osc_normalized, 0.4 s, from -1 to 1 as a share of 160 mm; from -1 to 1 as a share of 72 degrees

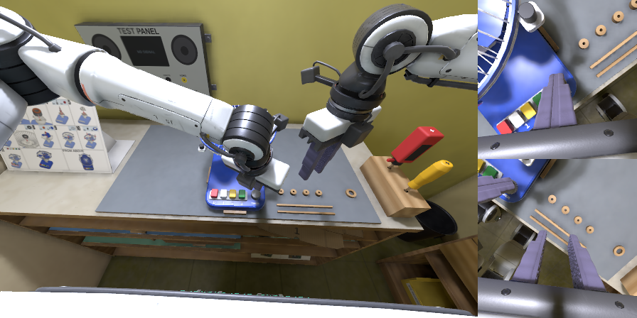R 386 -163 177, 0 0 -100, 50 -87 0, 33. L 388 -42 98, 27 -15 -95, -50 -87 0, 0. Camera 148 3 488, 65 3 -76, 4 -100 0

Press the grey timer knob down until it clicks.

[0.000, 0.000, 0.000, 0.000, 0.000, 0.000, 0.48, 0.002, 0.000, -0.190, 0.000, 0.000, 0.000, 1.00]
